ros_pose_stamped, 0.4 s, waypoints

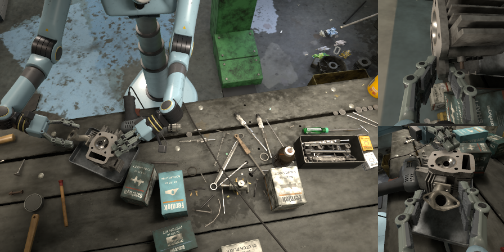R 643 -226 145, 19 92 -33, 98 -20 -1, 55. L 709 -69 137, 50 -83 -25, -14 21 -97, 15. Camera 1063 175 1019, -45 0 -90, 5 100 -2
right_pose: {position: {x: 0.6432, y: -0.2265, z: 0.1449}, orientation: {x: -0.635, y: -0.514, z: -0.446, w: 0.365}}
right_gripper: {position: 0.0549}
left_pose: {position: {x: 0.7090, y: -0.0687, z: 0.1370}, orientation: {x: -0.216, y: 0.762, z: -0.589, w: 0.161}}
left_gripper: {position: 0.0151}

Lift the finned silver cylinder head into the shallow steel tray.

right_pose: {position: {x: 0.6455, y: -0.2254, z: 0.1291}, orientation: {x: -0.638, y: -0.511, z: -0.450, w: 0.361}}
right_gripper: {position: 0.0459}
left_pose: {position: {x: 0.7085, y: -0.0700, z: 0.1201}, orientation: {x: -0.213, y: 0.764, z: -0.587, w: 0.161}}
left_gripper: {position: 0.0004}
